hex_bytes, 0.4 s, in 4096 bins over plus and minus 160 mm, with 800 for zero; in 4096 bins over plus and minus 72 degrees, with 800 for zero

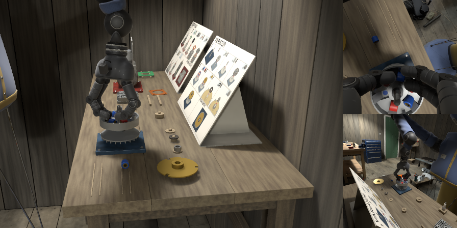R -167 362 969, -9 98 -19, -94 -2 34, 12, tips 0 -20 159, 15 11 159, -15 20 160. Base. Camera 456, 0 34 94, 100 0 0

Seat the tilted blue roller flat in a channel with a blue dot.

8658155E67F67F0854B7C8007408068008E680E8008AE7F7800800800
